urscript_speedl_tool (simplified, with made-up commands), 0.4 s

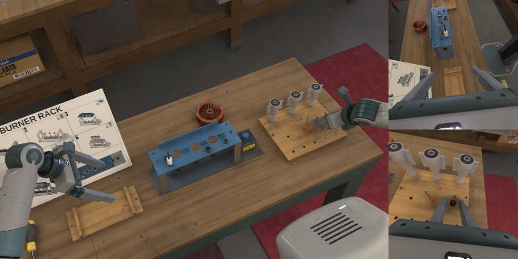R 403 1118 905, -25 79 56, 91 0 41, 38. L -326 965 583, 51 83 22, 41 0 -91, 120. Base. Camera 1162, -5 78 62, 100 6 0

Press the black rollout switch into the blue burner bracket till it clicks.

right: speedl(in_tool([0.001, 0.001, 0.007, 0.00, 0.00, 0.00]), a=5)
right: rq_move(180)
left: speedl(in_tool([0.000, 0.000, 0.000, 0.00, 0.00, 0.00]), a=5)
left: rq_move(16)
set_base([0.000, 0.000, 0.000])
